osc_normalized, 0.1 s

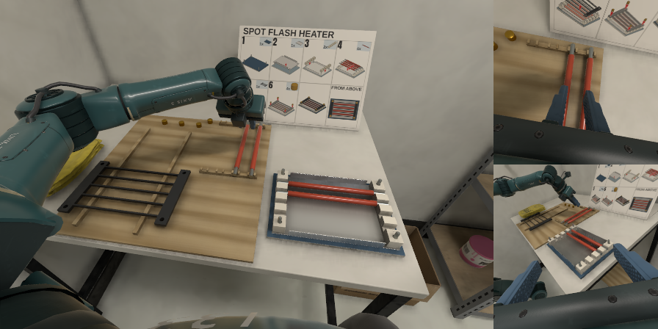R 436 -244 196, 29 91 -31, 95 -30 0, 110. L 623 282 91, 52 10 -85, 22 -97 2, 25. Base. Camera 104 36 470, 66 31 -68, 43 -90 0

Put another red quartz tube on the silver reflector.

[0.000, 0.000, 0.000, 0.000, 0.000, 0.000, -1.00, 0.006, 0.014, -0.038, -0.008, -0.005, 0.026, 0.55, 0.000, 0.000, 0.000]
